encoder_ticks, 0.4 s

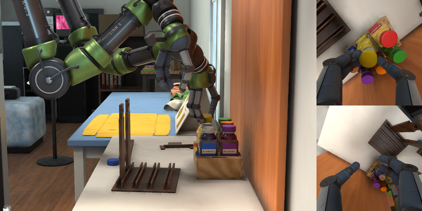R joints -9 8 126 -35 -107 -140, 488 -221 283, 0 0 -100, -64 77 0, 41, tips 0 -30 145, 12 28 147, -12 29 146. L joints -35 23 81 -47 -92 -107, 583 -4 166, 10 10 -99, 70 70 14, 30, tips 0 23 144, 12 -24 146, -12 -24 146. Torso joints 723. Base. Camera 475 -1487 425, -2 99 -15, 100 2 0
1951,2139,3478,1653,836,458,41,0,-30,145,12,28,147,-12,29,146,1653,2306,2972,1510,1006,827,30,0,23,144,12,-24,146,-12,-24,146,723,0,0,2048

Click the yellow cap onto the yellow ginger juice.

1951,2139,3479,1653,836,458,41,0,-29,145,12,28,147,-12,28,146,1656,2304,2957,1511,1019,837,15,0,3,137,12,-6,140,-12,-6,140,723,0,0,2048
